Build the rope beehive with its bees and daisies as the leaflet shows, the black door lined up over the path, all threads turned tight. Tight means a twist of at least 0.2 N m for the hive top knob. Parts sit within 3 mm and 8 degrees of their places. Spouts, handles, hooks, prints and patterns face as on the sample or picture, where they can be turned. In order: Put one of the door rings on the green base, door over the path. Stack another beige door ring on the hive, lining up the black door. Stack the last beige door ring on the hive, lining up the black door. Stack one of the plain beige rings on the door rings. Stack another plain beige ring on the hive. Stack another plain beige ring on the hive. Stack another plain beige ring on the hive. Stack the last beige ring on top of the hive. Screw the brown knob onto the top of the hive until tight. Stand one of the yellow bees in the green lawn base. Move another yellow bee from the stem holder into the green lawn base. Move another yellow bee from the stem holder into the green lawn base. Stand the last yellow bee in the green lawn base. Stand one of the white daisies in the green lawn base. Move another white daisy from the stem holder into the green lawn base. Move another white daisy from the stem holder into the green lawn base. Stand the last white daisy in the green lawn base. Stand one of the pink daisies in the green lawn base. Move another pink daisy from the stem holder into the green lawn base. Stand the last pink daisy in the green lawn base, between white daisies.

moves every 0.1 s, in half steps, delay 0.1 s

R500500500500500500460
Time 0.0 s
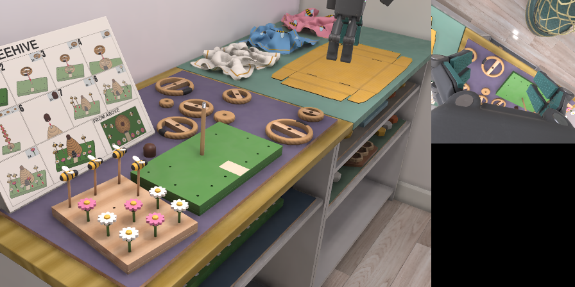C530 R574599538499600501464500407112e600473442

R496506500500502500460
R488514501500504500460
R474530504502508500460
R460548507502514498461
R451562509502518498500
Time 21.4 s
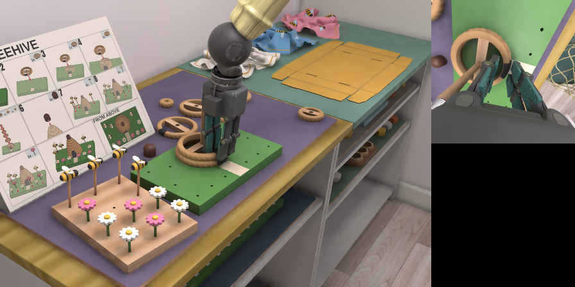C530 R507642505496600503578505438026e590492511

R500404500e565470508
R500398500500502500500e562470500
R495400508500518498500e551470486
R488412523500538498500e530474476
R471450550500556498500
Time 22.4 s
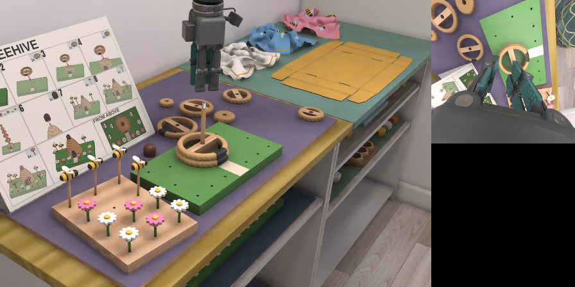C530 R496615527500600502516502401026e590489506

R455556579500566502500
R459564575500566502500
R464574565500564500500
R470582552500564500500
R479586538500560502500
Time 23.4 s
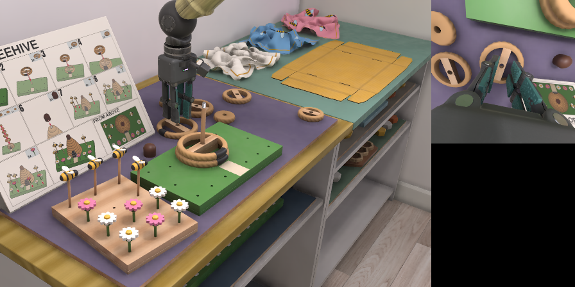C530 R482648552500600500427500431026e561512507

R500498500
hold
hold
hold
R500512502
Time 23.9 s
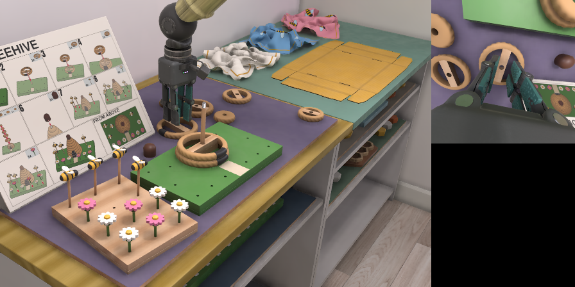C530 R482648552500600500427500432026e561513507

R500526506
R500532504
R500528500
R502516498
hold
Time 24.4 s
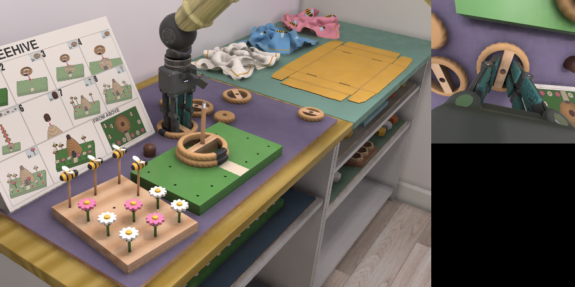C530 R482655553500600500427500432026e559516509

R500500500
R500500500500500500481
hold
hold
hold
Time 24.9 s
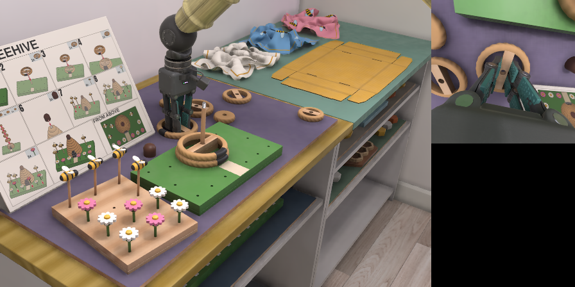C530 R482655553500600500427500432017e559516509

hold
hold
R500484500
R500466500500498500500
R500438498500486502500
R500414498500474500500e542458505
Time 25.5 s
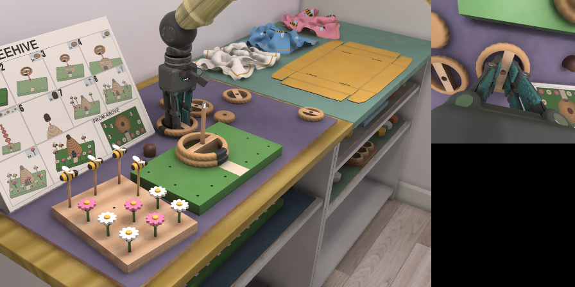C530 R482651553500600500428500430017e562513508

R502398498500466500500
R503394492500460500500
R509394481500456500500
R514396467500456498500
R519404453500456498500
